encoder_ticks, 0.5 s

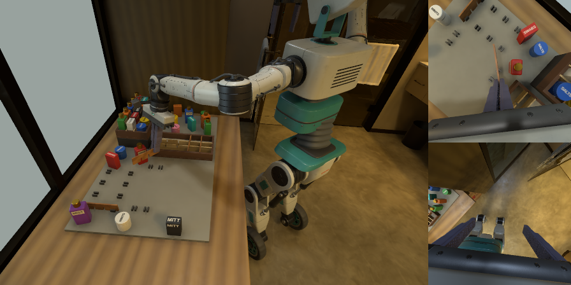R joints 152 20 -113 86 -34 99 -122, 362 -87 442, 0 0 -100, 0 -100 0, 128. L joints 75 115 -88 103 82 -78 93, 209 664 93, -4 19 -98, 97 23 0, 3. Torso joints 354. Base. Camera -470 880 664, 64 -47 -61, -55 -83 6
3778,2275,760,3022,1664,3174,657,128,2905,3362,1051,3216,2985,1158,3104,3,354,0,0,2048

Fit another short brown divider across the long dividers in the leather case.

3778,2275,760,3023,1664,3174,657,128,2883,3193,1123,3310,2997,1002,3722,0,354,0,0,2048
